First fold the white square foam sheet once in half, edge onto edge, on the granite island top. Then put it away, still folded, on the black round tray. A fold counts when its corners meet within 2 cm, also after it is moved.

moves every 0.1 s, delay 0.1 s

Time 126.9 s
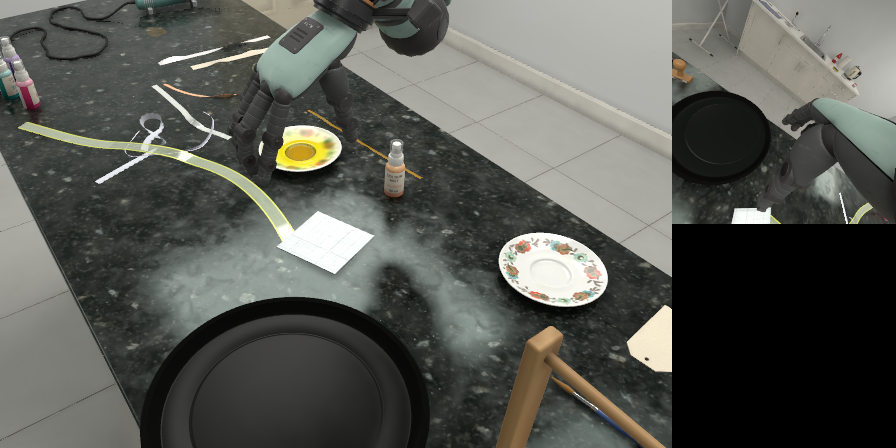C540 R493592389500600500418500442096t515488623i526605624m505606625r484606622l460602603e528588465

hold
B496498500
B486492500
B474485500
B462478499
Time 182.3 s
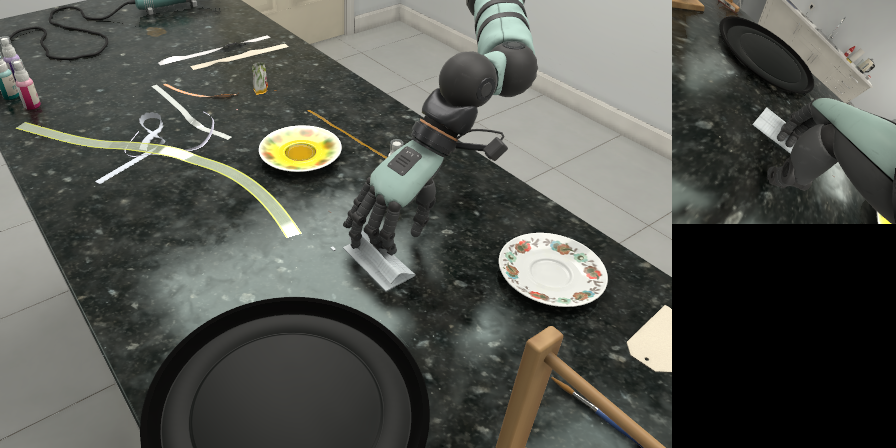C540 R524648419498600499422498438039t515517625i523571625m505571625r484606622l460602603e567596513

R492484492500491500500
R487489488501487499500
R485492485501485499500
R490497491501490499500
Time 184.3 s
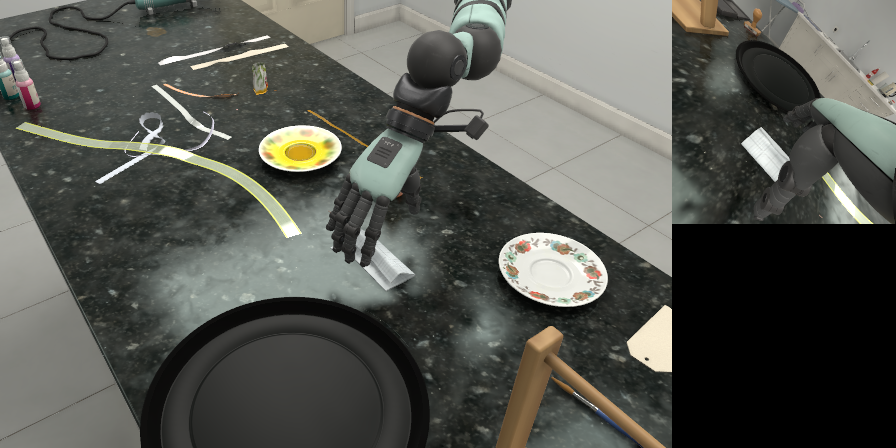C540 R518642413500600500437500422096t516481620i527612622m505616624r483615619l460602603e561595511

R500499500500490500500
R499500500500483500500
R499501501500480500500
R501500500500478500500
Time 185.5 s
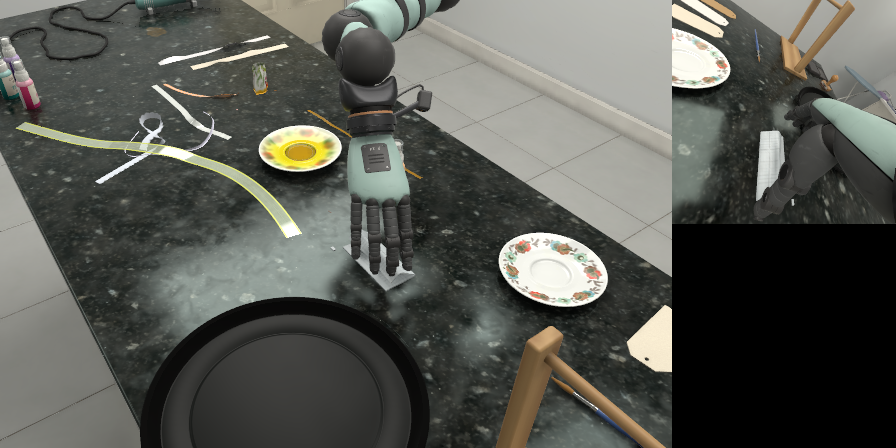C540 R518642413499600500531500405096t516481620i527615620m505616623r483615619l460602603e537586507

R500509500500473499500
R501517501500482499500
R502516501
R500512500
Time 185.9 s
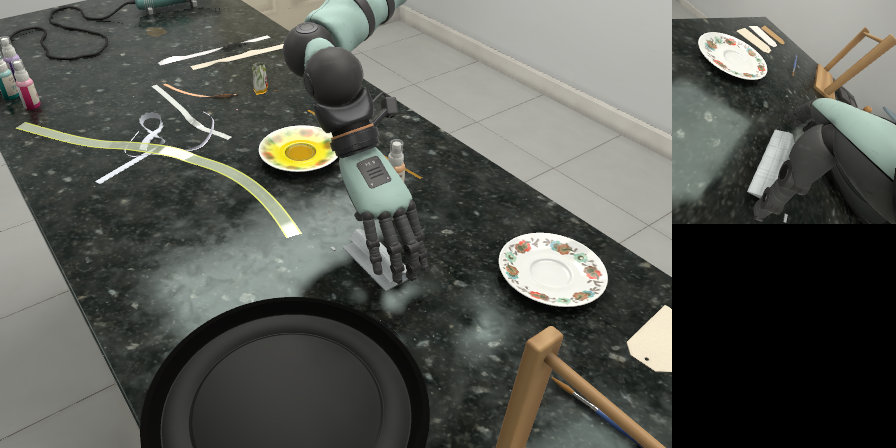C540 R518648413500600500556500417096t516481620i527615620m505616623r483615619l460602603e529578499

R500511500
R500509500500500500500
R500505500
hold
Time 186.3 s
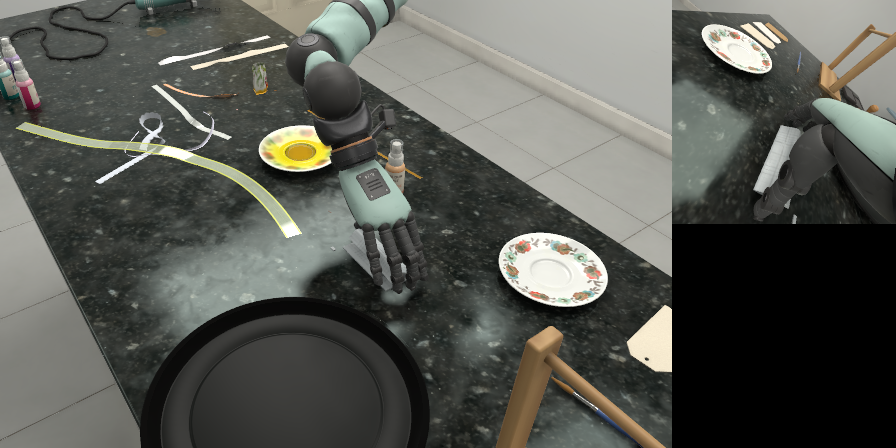C540 R518651414500600500556500417096t516481620i527615620m505616623r483615619l460602603e529577499

R500500500
hold
Rt500504501i499490504m500488502
Rt499510504i499489505
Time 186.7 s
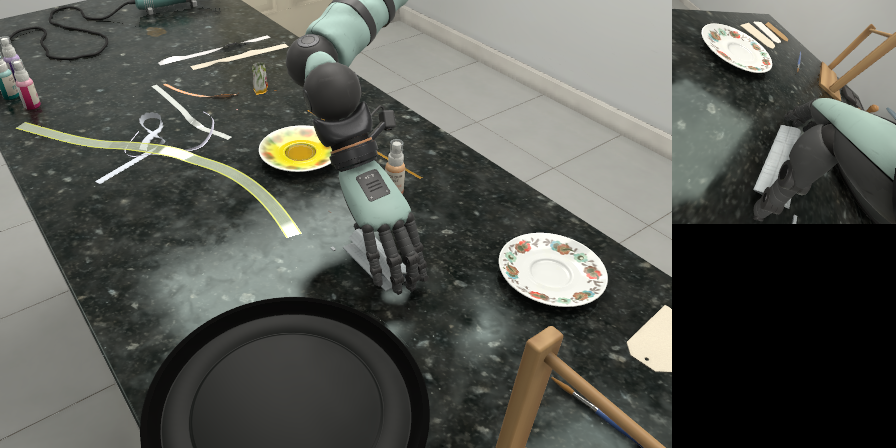C540 R518651414500600500556500417096t516482621i527613621m505614624r483615619l460602603e529577499

hold
Rm500496500
hold
hold
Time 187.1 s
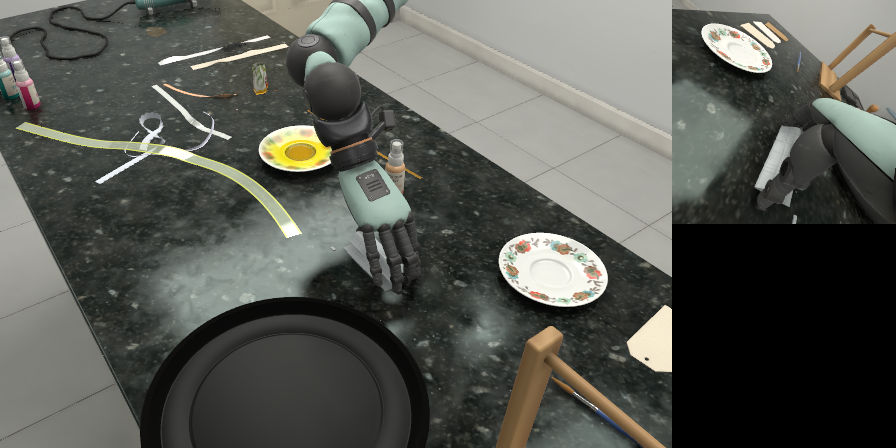C540 R518651414500600500556500417096t515490624i526603625m505604625r483615619l460602603e529577499

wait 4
R500495500
R500490500
R500485500
R500481500
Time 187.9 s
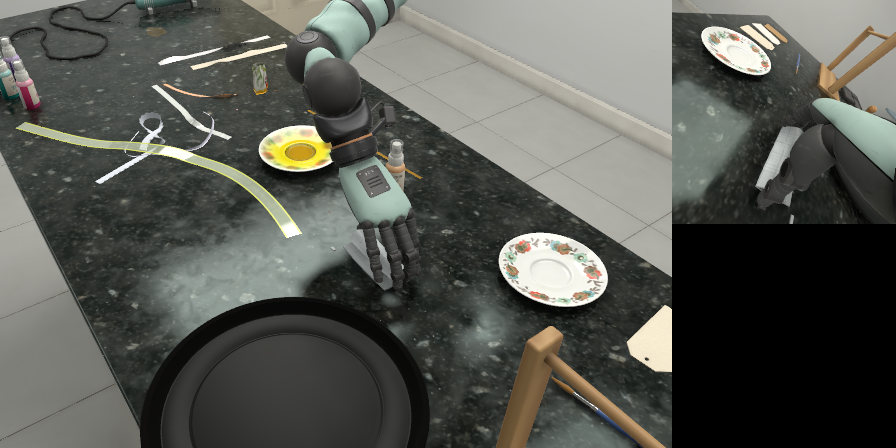C540 R518648414500600499556500417096t515490624i526602626m505604625r483615619l460602603e529578499

R500479500
R500480500
R500489500
hold
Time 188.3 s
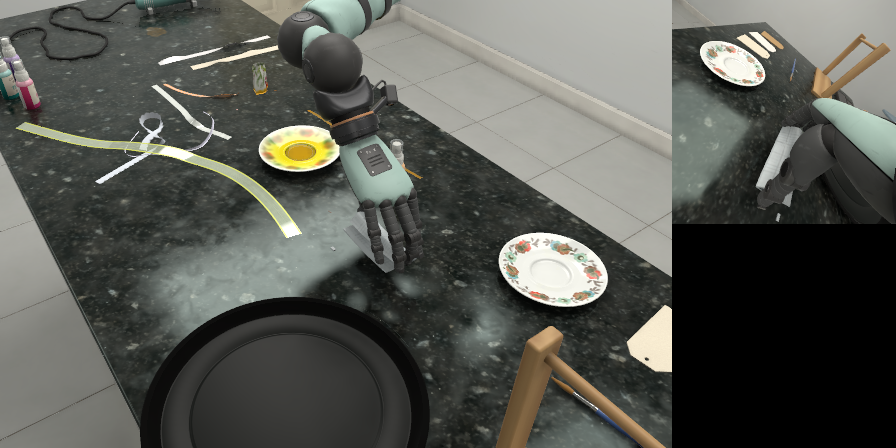C540 R518640414499600499556500417096t515490624i526602626m505604625r483615619l460602603e528577499

R500500500
hold
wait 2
B503502500
B510506500
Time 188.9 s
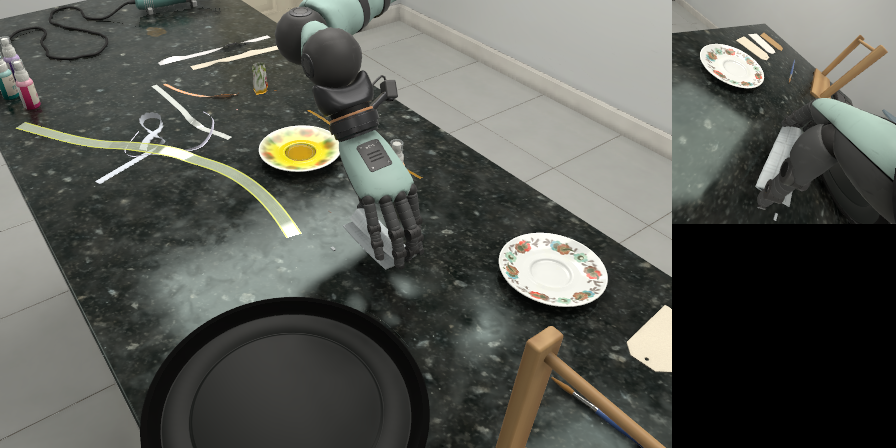C540 R518640413500600500556500417096t515490624i526602626m505604625r483615619l460602603e528577498

B521513500
B532519500
B540525500
B547529500
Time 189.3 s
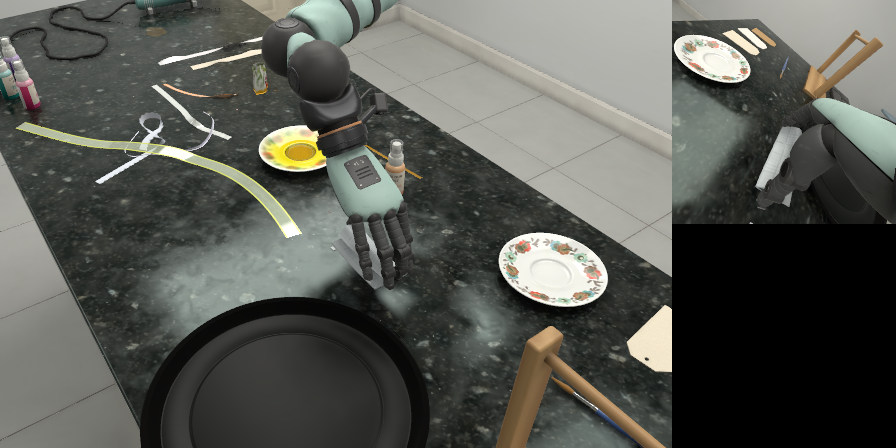C540 R512640400500600500556500417096t515490624i526602626m505604625r483615619l460602603e522577485

B551531501
B553532501
B552532500
B549530500
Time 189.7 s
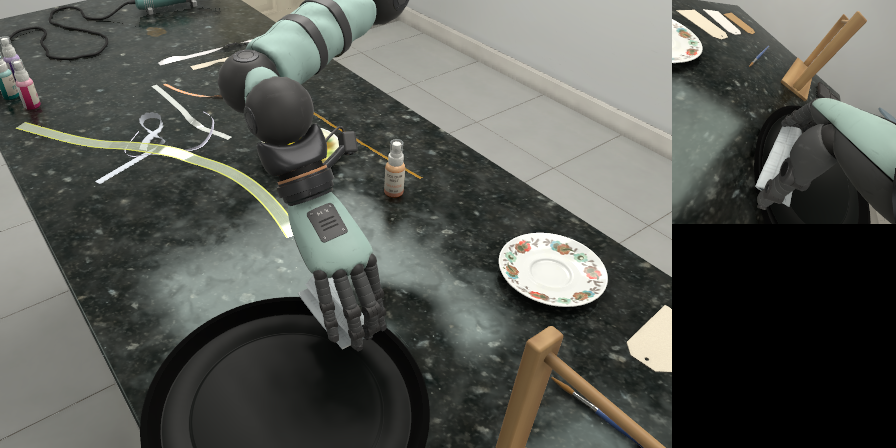C540 R502640374500600500556500417096t515490624i526602626m505604625r483615619l460602603e511577460

B544526500
B537522500
B527517500
B517511500
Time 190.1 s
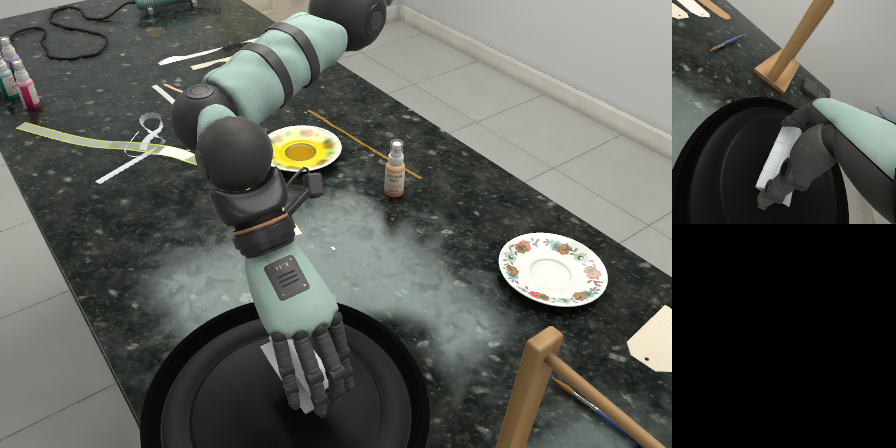C540 R494640356500600500556500417096t515490624i526602626m505604625r483615619l460602603e504577442

hold
hold
hold
hold
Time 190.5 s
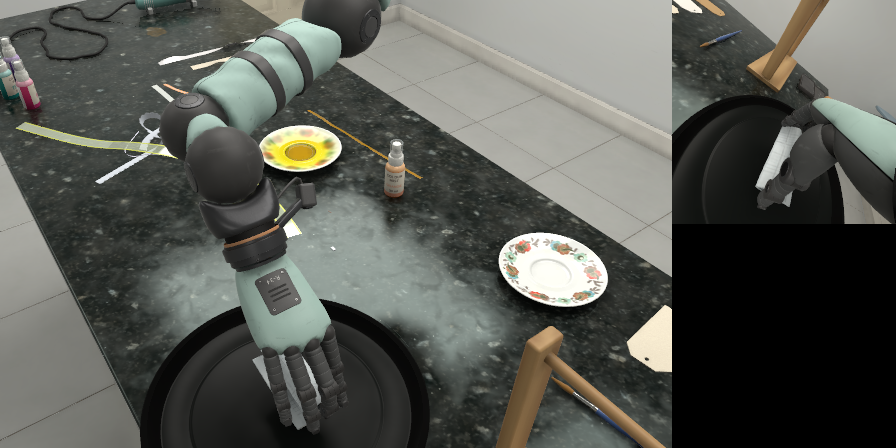C540 R493640355500600500556500417096t515490624i526602626m505604625r483615619l460602603e503577440

hold
hold
R500512500
R500523500
R501521501
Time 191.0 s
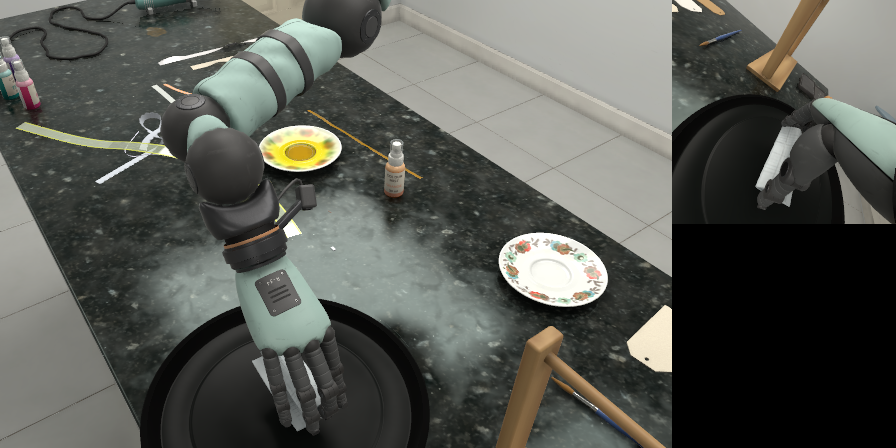C540 R493643355500600500556500417096t515490624i526602626m505604625r483615619l460602603e503577440

R500513500
R500510500500500500500
R500510500
hold
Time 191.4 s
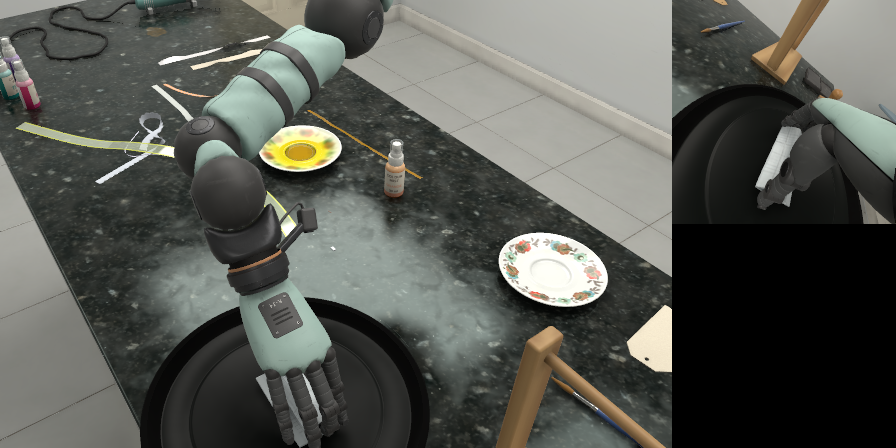C540 R493650355500600500556500417096t515490624i526602626m505604625r483615619l460602603e503577440

R500502500
hold
hold
hold
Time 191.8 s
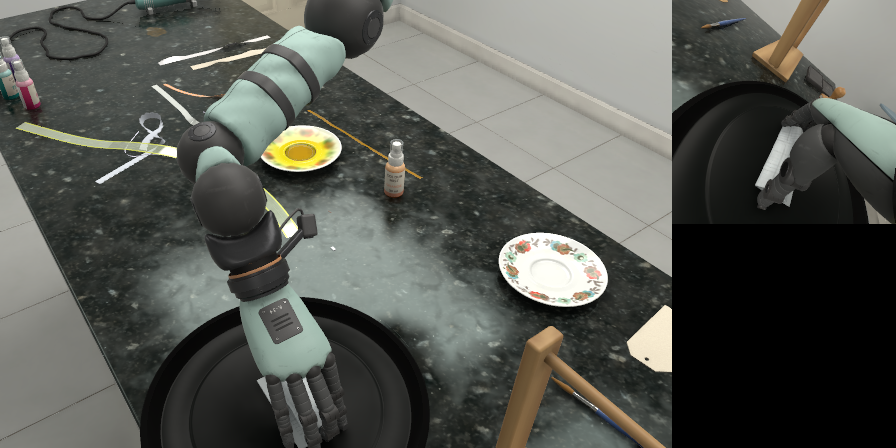C540 R493651355500600500556500417096t515490624i526602626m505604625r483615619l460602603e504577440

hold
hold
R500499500
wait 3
Rt501491497i501509497m500510499
hold
Ri501509496m500510499
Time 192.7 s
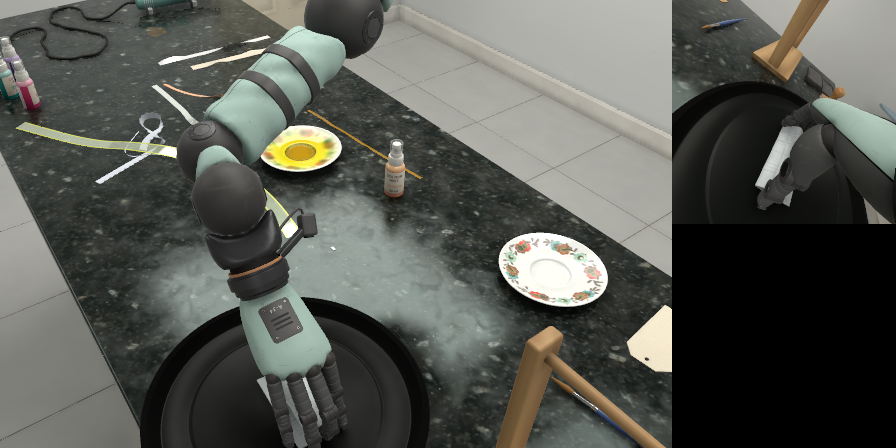C540 R493650355500600500556500417096t515486623i526605624m505609625r483615619l460602603e504577440

Rt500497499i501507497m500505499
hold
hold
hold
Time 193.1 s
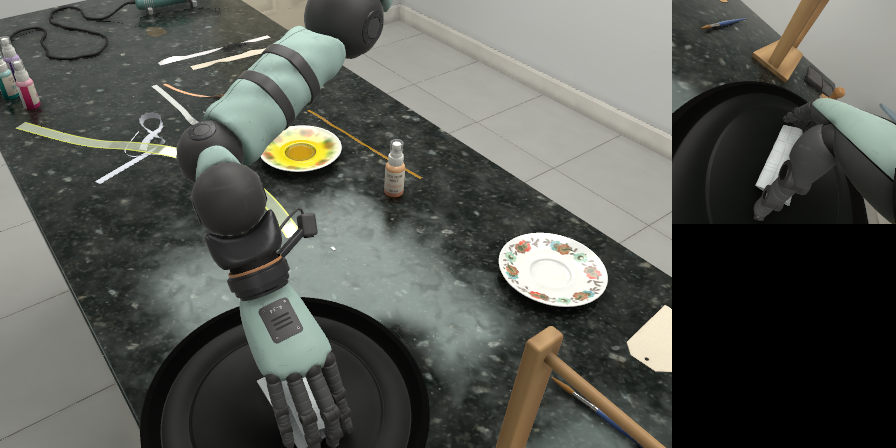C540 R493650355500600500556500417096t516481621i527613621m505616624r483615619l460602603e504577440

hold
hold
R500491500
R500482500
R500478500
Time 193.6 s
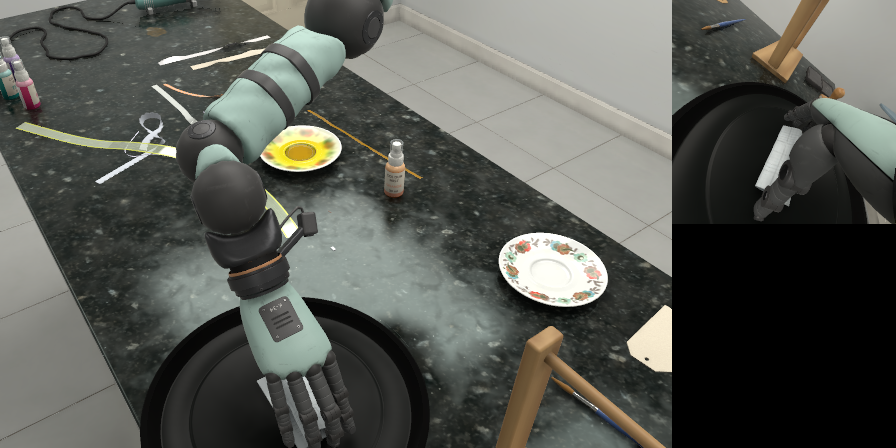C540 R493648355500600500556500417096t516481621i527614621m505616624r483615619l460602603e503577440

R500477501500501500500
R500471500500507500500
R500465500501513500500
R501461500501515499500
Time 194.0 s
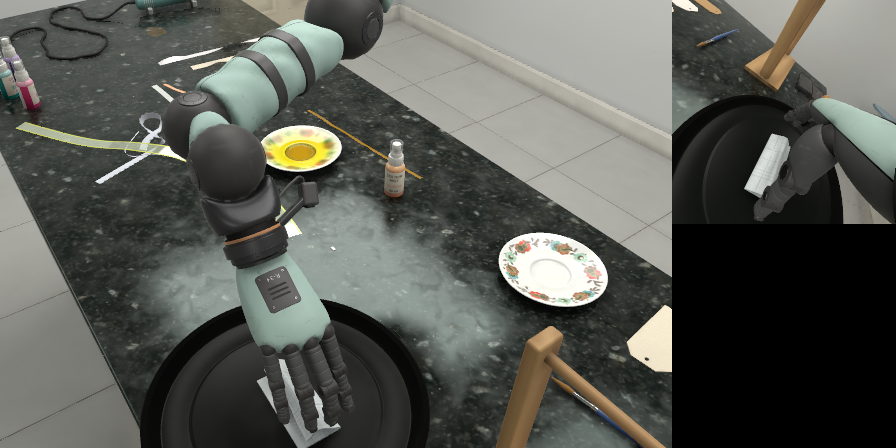C540 R493636355500600500550500413096t516481621i527614621m505616624r483615619l460602603e505579442

R500462500500514499500
R500477500500509500500
hold
hold
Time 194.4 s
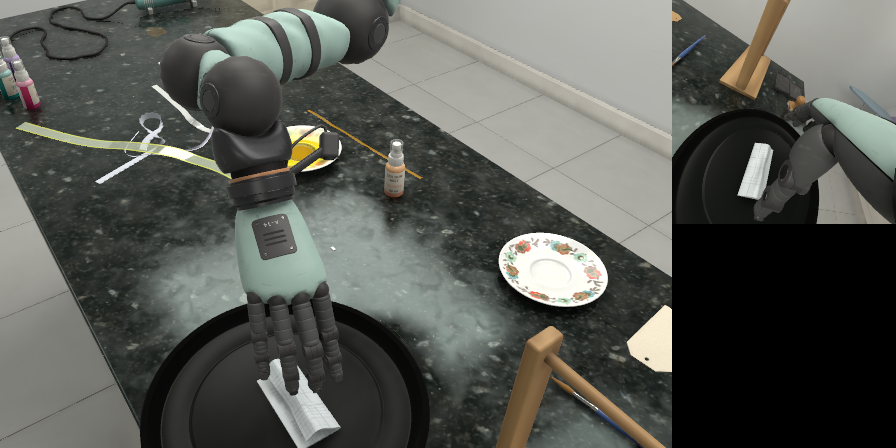C540 R493623355500600500535500406096t516481621i527614621m505616624r483615619l460602603e506580443

hold
hold
hold
hold
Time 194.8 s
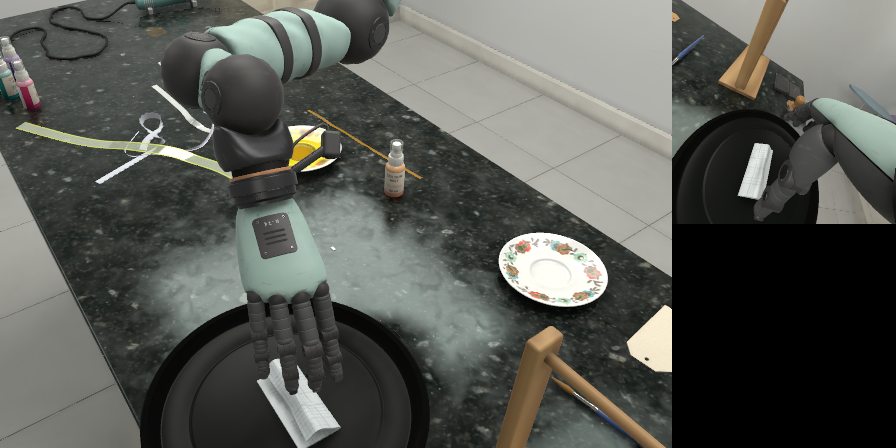C540 R493623355500600500535500406096t516481620i527614621m505616624r483615619l460602603e506580442

hold
hold
hold
hold
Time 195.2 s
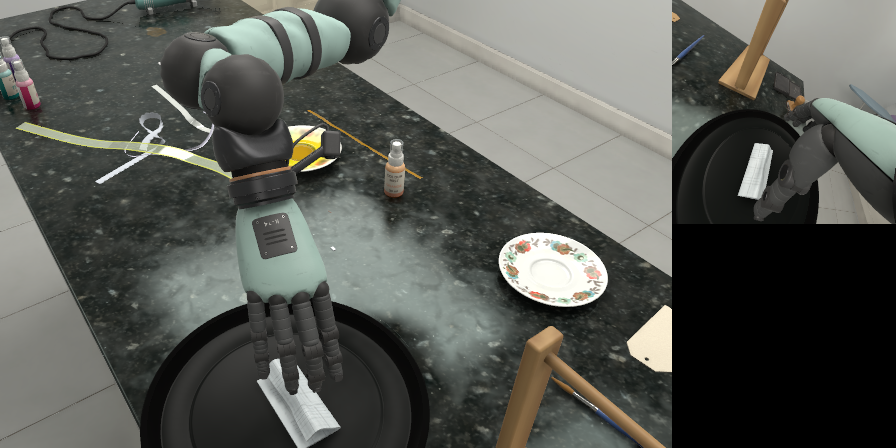C540 R493623355500600500535500406096t516481620i527614621m505616624r483615619l460602603e506580442

done
